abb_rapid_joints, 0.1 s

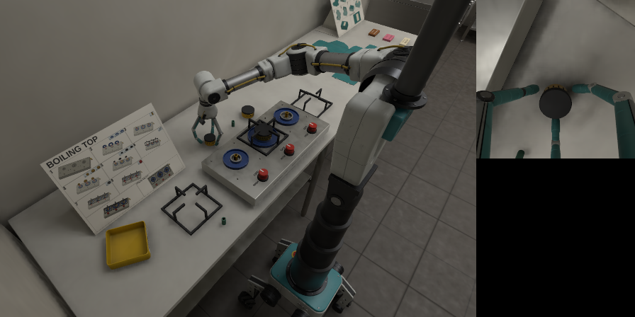R joints 71 17 -92 78 73 -78 64, 624 -24 25, 0 0 -100, 100 -1 0, 66, tips 0 -39 200, 34 20 200, -34 20 200. Torso joints 496. Base. Camera -93 636 946, 43 -52 -73, -76 -65 1
MoveAbsJ [70.6,17.3,-92.3,78.0,73.0,-78.4,63.6], vmax, fine, tool0;
g_MoveTo 66.2;
Set_thumb [0.0,-39.4,199.6];
Set_index [34.4,19.6,199.7];
Set_middle [-34.1,19.9,199.5];
Set_torso [495.6];
Set_base [0.0,0.0,0.0];

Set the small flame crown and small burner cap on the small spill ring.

MoveAbsJ [70.2,17.3,-92.5,77.8,72.6,-77.9,63.5], vmax, fine, tool0;
g_MoveTo 66.6;
Set_thumb [0.0,-39.6,199.6];
Set_index [34.7,19.6,199.7];
Set_middle [-34.3,20.1,199.6];
Set_base [0.1,-0.1,0.0];
